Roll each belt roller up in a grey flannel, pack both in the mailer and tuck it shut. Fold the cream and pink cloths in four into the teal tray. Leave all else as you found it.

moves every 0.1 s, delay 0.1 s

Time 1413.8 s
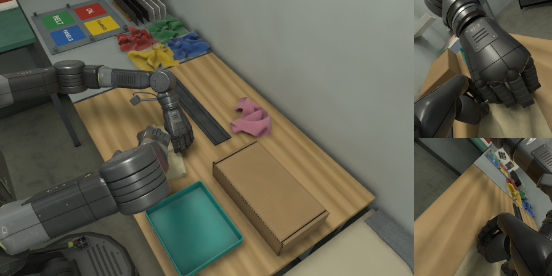C549 R453708411504600508458494591008t515540622i521561625m504563625r487559622l472561610e470614326 L474708420502600495458506591007t516461622i521439624m504438625r487440622l473439610e390663456

Rt501502500i500498500 Lt500502500i500499500r500501500l500501500
Rr500499500l500499500 Lt500498500i500501500m500501500
Ri500498500m500498500r500498500l500498500 L499504501
R499502499t501503499i500496499m500497499 Lt501493498i500504499m500503499
Lt501488496i500507498m500504499
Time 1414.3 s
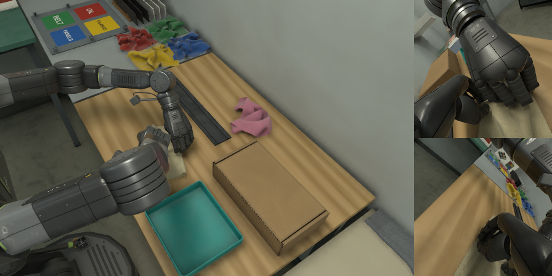C549 R454708411504600508458494591004t516542622i521560625m504561625r487558622l472560610e470614326 L474708420502600495458506591005t516459622i521440624m504438625r487442622l473440610e390663456

R500503499t501509497i500494498m500496499r500499500 Lt502483493i499510497m500506498
Rt501510496i500494498 Lt502483492
Rt502517492i500490496m501495498l500499500 Lt502480490i499513496m500506498r500501500l500501500
Rm501495498r500499500l500498500 Lt502480490i500514495
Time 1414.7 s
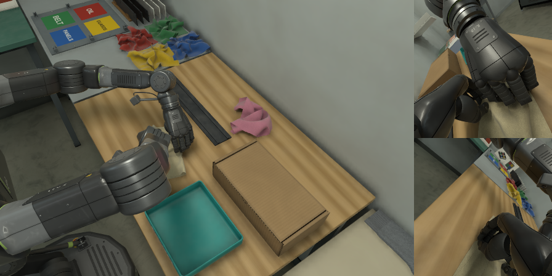C549 R454708411504600508458494591000t516547620i521556623m504558624r487557622l472559610e470614326 L474708420502600494458506591000t516455621i521440624m504442624r487442622l473440610e390663456

Rt502517491i499489496m500494498 Lt503479490i500515495m501505498
Rt503518491r500499500 Lt503479489m501505498r500501500l500501500
R499503499m500493498r500499500 Lt502479489i498516494m500506498r500502500l500502500
Rt503518491i499487495r500498500l500499500 Lt502479489m500506498
hold
